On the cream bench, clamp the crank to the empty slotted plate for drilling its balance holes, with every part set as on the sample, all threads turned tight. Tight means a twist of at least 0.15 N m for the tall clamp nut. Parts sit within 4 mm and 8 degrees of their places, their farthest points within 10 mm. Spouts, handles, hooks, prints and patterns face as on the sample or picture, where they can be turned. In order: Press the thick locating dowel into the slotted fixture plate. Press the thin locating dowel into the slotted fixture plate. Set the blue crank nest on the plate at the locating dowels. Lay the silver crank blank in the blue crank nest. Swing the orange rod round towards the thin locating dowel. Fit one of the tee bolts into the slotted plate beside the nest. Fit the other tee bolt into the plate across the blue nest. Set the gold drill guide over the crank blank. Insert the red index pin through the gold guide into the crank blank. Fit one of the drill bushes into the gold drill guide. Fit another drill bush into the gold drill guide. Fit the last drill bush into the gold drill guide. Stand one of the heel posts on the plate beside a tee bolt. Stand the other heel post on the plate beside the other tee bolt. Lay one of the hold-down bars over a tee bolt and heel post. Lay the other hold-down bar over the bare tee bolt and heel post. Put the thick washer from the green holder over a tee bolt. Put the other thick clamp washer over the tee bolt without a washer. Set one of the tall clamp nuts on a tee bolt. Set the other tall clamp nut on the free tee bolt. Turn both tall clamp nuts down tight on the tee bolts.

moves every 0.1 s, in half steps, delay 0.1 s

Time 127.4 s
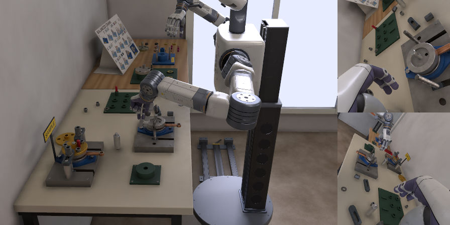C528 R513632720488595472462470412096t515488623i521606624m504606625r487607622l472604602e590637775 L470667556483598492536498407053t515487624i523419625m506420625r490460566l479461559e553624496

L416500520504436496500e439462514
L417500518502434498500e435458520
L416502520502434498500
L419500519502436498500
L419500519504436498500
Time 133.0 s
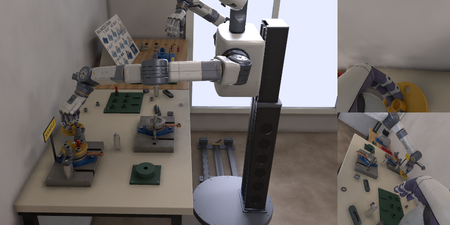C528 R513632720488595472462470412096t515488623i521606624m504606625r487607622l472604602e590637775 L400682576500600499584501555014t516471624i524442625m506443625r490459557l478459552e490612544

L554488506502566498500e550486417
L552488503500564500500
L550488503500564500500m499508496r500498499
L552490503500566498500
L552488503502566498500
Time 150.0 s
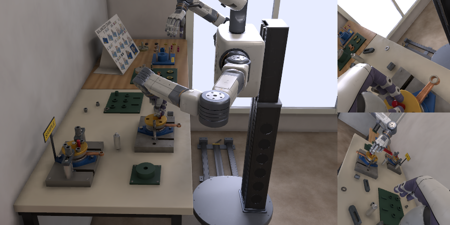C528 R513632720488595472462470412096t515488623i521606624m504606625r487607622l472604602e590637775 L490674581498600502463501407004t515464624i524446625m506443625r490459559l478459554e534626501

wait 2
L500500500t500498500m500501500
Lt500500501i500501500m500500501
Lt500502500i500498500m500498500
L500498500t500504499i500495500m500496499
L500492500t500511499i502485500m500488499r500500502l500500501
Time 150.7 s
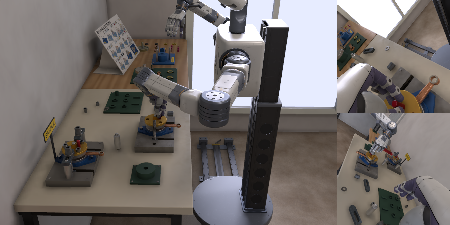C528 R513632720488595472462470412096t515488623i521606624m504606625r487607622l472604602e590637775 L490674581499600502463501407009t515466624i524444625m506441625r490459559l478459554e534626501

L496484502500498500500t500521500i500476500m500478500r500501504l500500502
L481476511500494500500t500517500m500482500r500501505e485488507
L462472524500488500500t500510500r500501503l500500502e467482516
L435478540500480500500m500497500r500500502
L414488554500472500500r500500502l500500502
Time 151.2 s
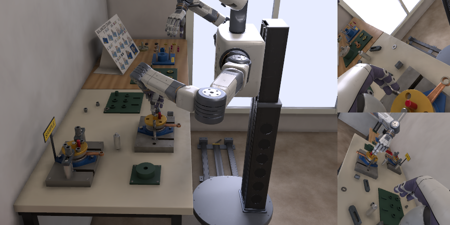C528 R513632720488595472462470412096t515488623i521606624m504606625r487607622l472604602e590637775 L483668586499600502471501404050t515486624i524421625m506420625r490460564l478459557e528623504

L402496562498468500500
L398498563498468500500l501500501
L398500563500466500500e426486557
L395500565500466502500l501501501
L391500567500466502500
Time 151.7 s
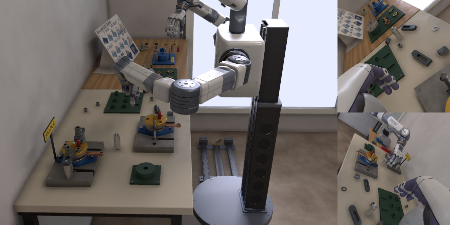C528 R513632720488595472462470412096t515488623i521606624m504606625r487607622l472604602e590637775 L457667602499600500499500400051t515486624i524421625m506420625r490460566l478460558e508621518

L391500567500464502500
L391500567500464500500l500501501e441488574
L395500565500466500500e442484582
L395500565500466502500
L396502563500466502500
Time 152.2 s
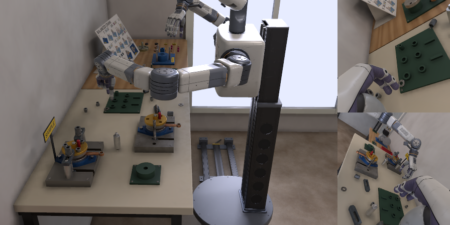C528 R513632720488595472462470412096t515488623i521606624m504606625r487607622l472604602e590637775 L429667619500600500529500404051t515486624i524421625m506420625r490460566l478461560e492619539

L398512561500468502500
L402524558500468502500
L410550552500470502500e467524600
L421572547500474502500e473534600
L433584540500480500500
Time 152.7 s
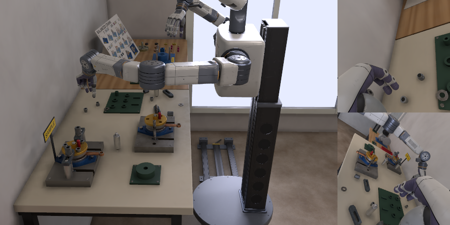C528 R513632720488595472462470412096t515488623i521606624m504606625r487607622l472604602e590636775 L406676634500600500553500415051t515486624i524420625m506420625r490460566l478461560e483623565

L450576531500484502500
L469558518500488502500
L485534507
L494514500
hold
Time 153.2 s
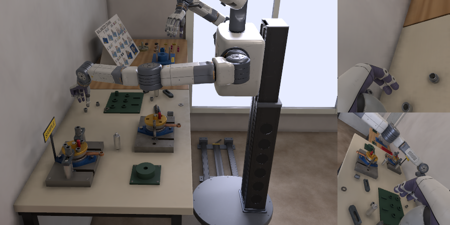C528 R513632720488595472462470412096t515488623i521606624m504606625r487607622l472604602e591636775 L398689638500600500560500420051t515486624i524420625m506420625r490460566l478461560e482631578

hold
hold
L500510502t500495500i500505500m500505500
L500520502
L500532504i500505500m500505500
L500536502t500496500i500505500m500505500
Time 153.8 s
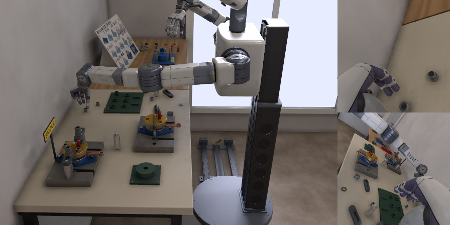C528 R513632720488595472462470412096t515488623i521606624m504606625r487607622l472604602e591636775 L398692639500600500560500420042t515482624i524425625m506425625r490460566l478461560e482633580

L500530500i500504500m500505500
L500516500t500497500i500504500m500505500
L500508500t500497500i500504500m500505500
Lt500497500i500504500m500505500
L500500500t500497500i500504500m500505500
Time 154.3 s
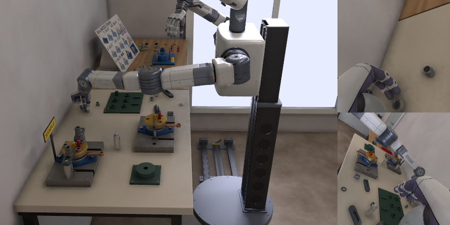C528 R513632720488595472462470412096t515488623i521606624m504606625r487607622l472604602e591636775 L398697639500600500560500420030t515477624i524432625m506433625r490460566l478461560e482636581

Lt500497500i500504500m500505500
Lt500497500i500504500m500505500
Lt500496500i500504500m500505500
Li500504500m500505500
Lt500496500i500505500m500505500
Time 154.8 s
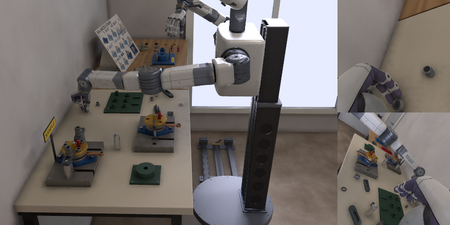C528 R513632720488595472462470412096t515488623i521606624m504606625r487607622l472604602e591636775 L398697639500600500560500420017t515472624i524439625m506441625r490460566l478461560e482636581

Lt500496500i500505500m500505500
Lt500496500i500505500m500505500
Lt500501500i500505500m500500499
Li500505500m500499499
Lt500494499i499501499m500503499
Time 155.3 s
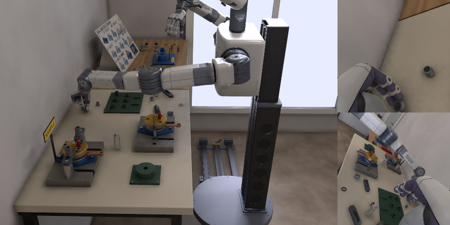C528 R513632720488595472462470412096t515488623i521606624m504606625r487607622l472604602e591636775 L398696639500600500560500420014t515473624i524445626m506443625r490460566l478461560e482636581

Lt501487497i499502498m500506498r500500497l501499498
Lt501490498i499501499m500505499
Lt501490498i499504499m500505498r500500497l501499497
Lr500500497
Lm499506497l500500498
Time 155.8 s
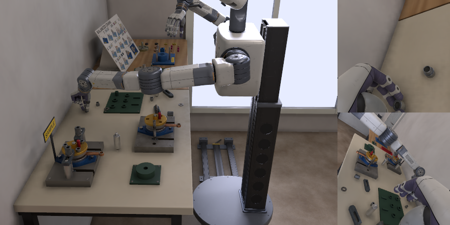C528 R513632720488595472462470412096t515488623i521606624m504606625r487607622l472604602e591636775 L398696639500600500560500420011t516470624i524443626m507444626r490460562l479460556e482636581

Lr500500497l500500498
Li499504498l500500498
Lt500490497r500499497l500499498
hold
Lm500505498r500499497l500499498
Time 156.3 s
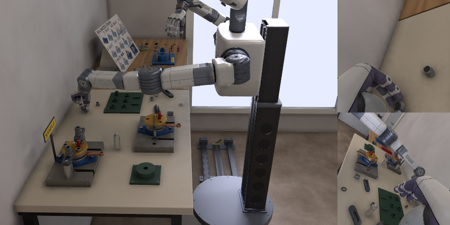C528 R513632720488595472462470412096t515488623i521606624m504606625r487607622l472604602e591636775 L398697639500600500560500420011t516470624i524443625m506445625r490459558l478459553e482636581

L500496500
L500486500
L500466500500502500500r500499499l500499499
L504444498
L506418496500504500500
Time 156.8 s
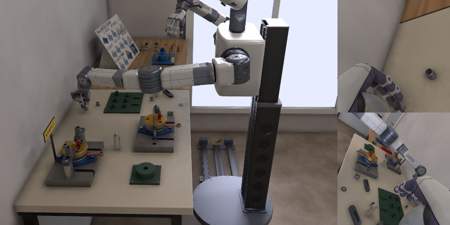C528 R513632720488595472462470412096t515488623i521606624m504606625r487607622l472604602e591636775 L398690639500600500560500420011t516470624i524443625m506444625r490458556l478458551e482633579

L509398493500506500500e498442474
L511388493500506500500e499436478
L513388493500506500500e501438482
L521398487500512498500e505448478
L531408480500518498500
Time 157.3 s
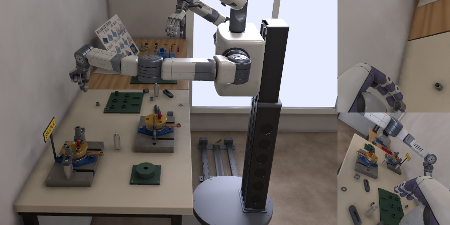C528 R513632720488595472462470412096t515488623i521606624m504606625r487607622l472604602e591636775 L402663636500600500554500416011t516470624i524443625m506444625r490458556l478458551e482618572

L553436463500532500500m500507497r500499499
L574466449500544500500t499490497
L588488436500552500500t500488497i499505499
L595498434500556500500t500487496i499505498m499508496e528506406
L597502432500558500500
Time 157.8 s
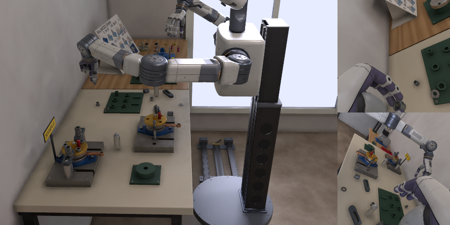C528 R513632720488595472462470412096t515488623i521606624m504606625r487607622l472604602e591636775 L420654623498600500519500402011t516470624i524443625m507445625r490457556l478458551e487616551

L599500432500558498500
L601502433500558498500
L601502433500558498500
L599502432500558498500e534508442
L597502434500558498500
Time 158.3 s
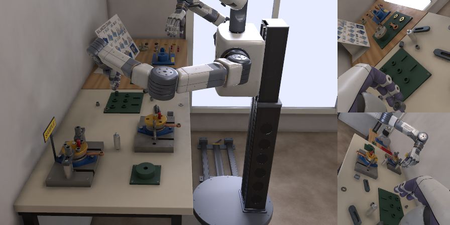C528 R513632720488595472462470412096t515488623i521606624m504606625r487607622l472604602e591636775 L446654606498600501468500405011t516469624i524443625m506445625r490457556l478458551e496619533

L597502434500558498500
L601502433500560498500
L599502430500560498500e541508453
L599502430500558498500e545502453
L597504434500556498500e545500457
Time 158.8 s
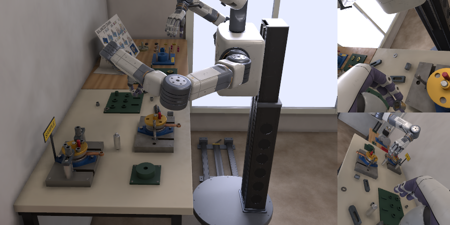C528 R513632720488595472462470412096t515488623i521606624m504606625r487607622l472604602e591636775 L471654589498600502426500433011t516469624i524443625m506445625r490457556l478458551e507621519

L592510438498554498500
L580532447498548498500
L561556458500538498500
L542576471500526498500
L525582482500516498500
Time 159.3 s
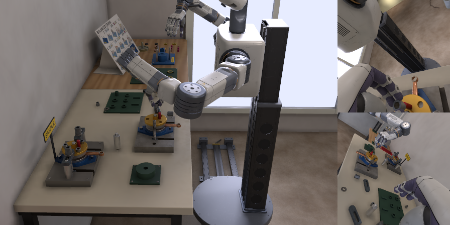C528 R513632720488595472462470412096t515488623i521606624m504606625r487607622l472604602e590637775 L490666576499600502406500466011t516469624i524443625m506445625r490457556l478458551e517626511

L513564491
L506540496
L502516500500502500500
hold
L500500500
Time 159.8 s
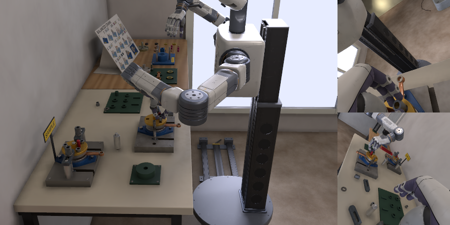C528 R513632720488595472462470412096t515488623i521606624m504606625r487607622l472604602e590637775 L491673575500600502405500469011t516469624i524443625m506445625r490457556l478458551e518629510

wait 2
L500502500502498500500t499488497i499504499
L500506500506498500500
L500510498508498501500
L498512498
L498510500
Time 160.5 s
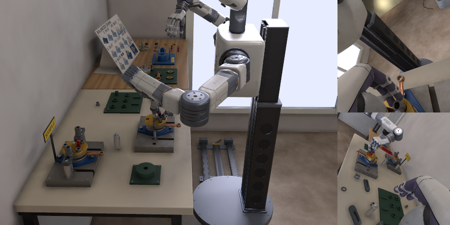C528 R513632720488595472462470412096t515488623i521606624m504606625r487607622l472604602e590637775 L491675575499600506405501468011t515470624i524443625m506445625r490457556l478458551e520630509

L500510502e500496500
L500508502
hold
hold
L500502500
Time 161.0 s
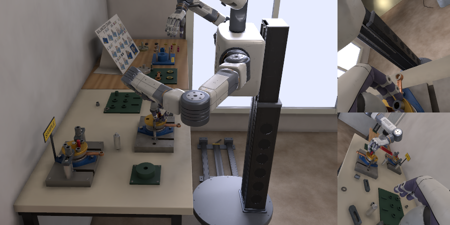C528 R513632720488595472462470412096t515488623i521606624m504606625r487607622l472604602e591636775 L491676575499600506405501468011t515470624i524443625m506445625r490457556l478458551e520630509

hold
Lt499491497i500503499m500507497
Lt500497499i500501500m500502499
L500500500t500501500i500499500m500499500
Lt500503500i500496500m500497500
Lt500505500i500495500m500495500
L500498500t500509500i500488500m500485500r500502504l501502503
L500490500t500504500m500488500r500501503l500501503
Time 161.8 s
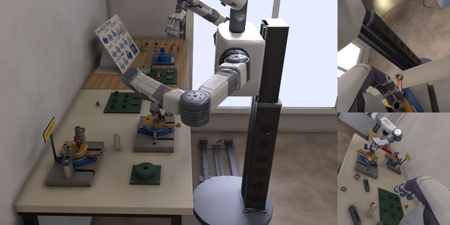C528 R513632720488595472462470412096t515488623i521606624m504606625r487607622l472604602e591636775 L491676575499600506405501468020t515474624i524439625m506440625r490457556l478458551e520630509

L498472500t500501500i500494500r500502507l500501504
L492460497498500500500t500498500i500498500m500499500r500501504
L482466495494500500500l501502504
L474486492490500499500r500500502
L474512492492500499500l501501503
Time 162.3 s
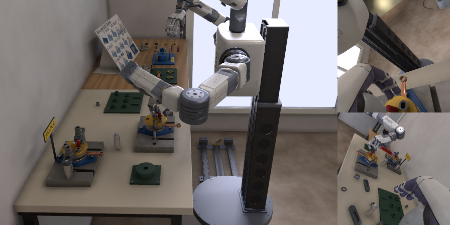C528 R513632720488595472462470412096t515488623i521606624m504606625r487607622l472604602e591636775 L488669574499600504405501468031t515476624i524430625m506430625r490460562l478460557e517628510

L482530495494500500500r500500502
L492534495r500500502
L498528498
L498526500500500500500
L498526500
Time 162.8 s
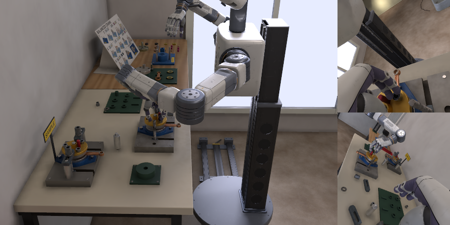C528 R513632720488595472462470412096t515488623i521606624m504606625r487607622l472604602e591636775 L486675573500600500405500468030t515476624i524431625m506432625r490460565l479461559e516630511

L498532498m500498501
L496534498
Li500497502m500496502
Li500496503m501494503
L494526498i500495503
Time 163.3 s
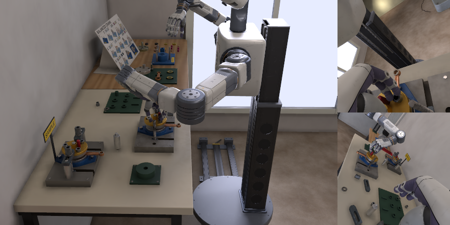C528 R514632721488595472462469412096t515488623i521606624m504606625r487607622l472604602e591636775 L486675573501600501405501468028t515476624i524433624m506434624r490460565l479461559e516630512

L494516498m501493503
L496502498i500494503m500493503e502492498
L498488498i500494502m500493502e502488498
L500482498e502490498
L502478500i500500499m500500499e502492498
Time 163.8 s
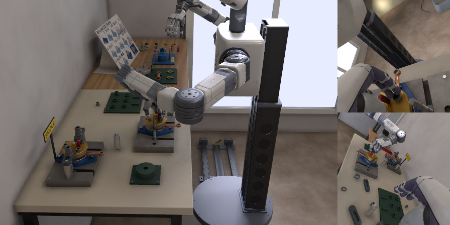C528 R513632720488595472462470412096t515488623i521606624m504606625r487607622l472604602e591636775 L485673573501600500405501468034t515476624i524427627m507426627r490460565l479461559e516629512

L502486500i500503499m500504499e500494500
Li500503499e500496500
Lm500503499
hold
hold
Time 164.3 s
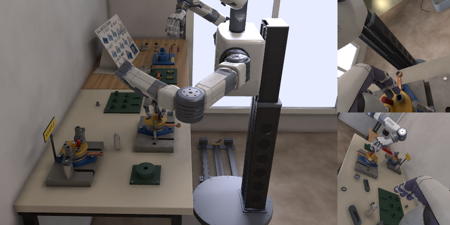C528 R513632720488595472462470412096t515488623i521606624m504606625r487607622l472604602e591636775 L485671573500600500405500468031t515476624i524430626m506430625r490460565l479461559e516628511

hold
Ri501500500r500492501l500499501
Ri502500500m501500500r500462496l502480507
Ri502500500m502500500r502437471l505448498
Rr502447450l507438471
Rr502474452l505459452
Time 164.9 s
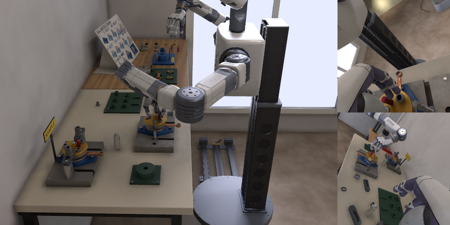C528 R513632720488595472462470412096t515488623i523606624m506606625r489544594l477552599e591636775 L485671573500600500405500468031t515476624i524430626m506430625r490460565l479461559e516628511

Rr501496473
Rl500500483
Rr500500497
R496506496500496500500t500511501i501485501m500488500l500501498 L498496496500496500500
R491514485502490500500t500512501r500500499 L499488488500490498500
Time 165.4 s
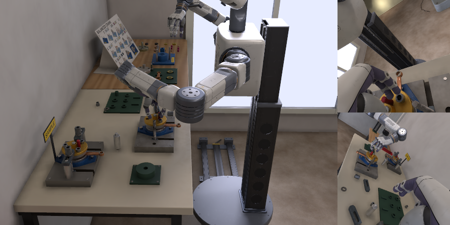C528 R513632720488595472463470412096t515490624i523601625m506604625r490540566l478539561e591636775 L485671573500600500406500467031t515476624i524430626m506430625r490460565l479461559e516628511

R478530468506478498500t500514501i500487500m500488500 L496476470502476496500
R465550448508462499500t500512500i500489500m500488500 L491464447504460494500
R455566431510452499500t500512500i500489500m500488500l501500500 L487456429507446492500
R451572425512446499500t500510500i500495500m500489500 L485452417507436490500
R451574423512444499500t500504500i500497500m500495500 L488450413509432491500
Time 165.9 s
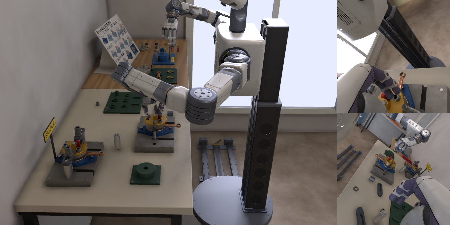C528 R504645707499597477494477403056t515511624i524581625m506583625r490540566l479539560e573624777 L483661559505600505425507435031t515476624i524430626m506430625r490460565l479461559e528626504

R449576422512444501500t500499500m501500500 L488452415509434493500
R451576423512446503500t500510499i499493499m500495499r500500499l500500499 L487452417509434493500
R451574423512446505500t500502500i500499500m500498500r500501500e353460450 L488450415510434495500
R451574423512444507500t501513499i500494500m500492499r500500499l500500499e354468434 L490450413510434497500
R451574421512444507500t500497500i500503500m500501500r500500501l500500501 L492452413510434499500
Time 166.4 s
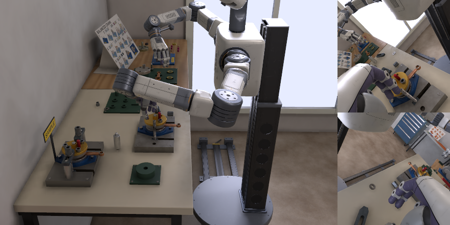C528 R491665687505599489542488410045t515517624i524577625m506578625r490540565l479539559e535612767 L480648538504598517475517405031t515476624i524430626m506430625r490460565l479461559e545624497

R453576421509444509500l500500501 L492452415512434499500
R453574423509444509500i500504500 L490450415512432501500
R457572429507448509500e396516401 L491452417512434503500
R464566437507456509500e418518408 L493452419510436503500
R475552456506470506500e446518432 L495460431508446503500
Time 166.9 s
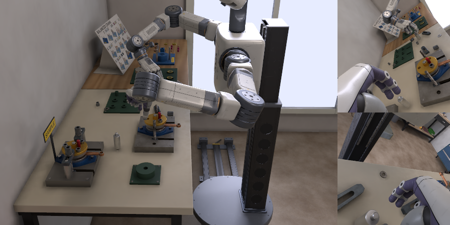C528 R480684669502600499579498439051t515514624i524580625m506579625r490540566l478539560e505615743 L477636516491596526532528409031t515476624i524430626m506430625r490460565l479461559e560623495

R487534477502484504500e471514460 L495470452506460502500
R494518494500494502500 L498482474504476502500
R498506500500498502500 L499492492
hold
hold
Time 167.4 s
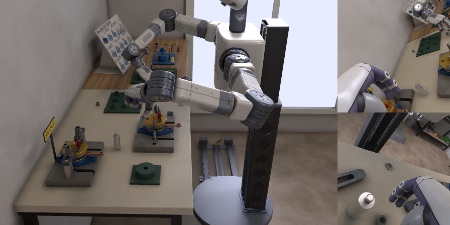C528 R478689666500600500584500445051t515514624i524580625m506579625r490540566l478539560e501617738 L476631509484595527549531418031t515476624i524430626m506430625r490460565l479461559e564624495

hold
R500510500t500506500i500495500m500496500
R500520500
R500532498i500495500m500496500 L500500500
R498536498t500504500i500495500m500496500
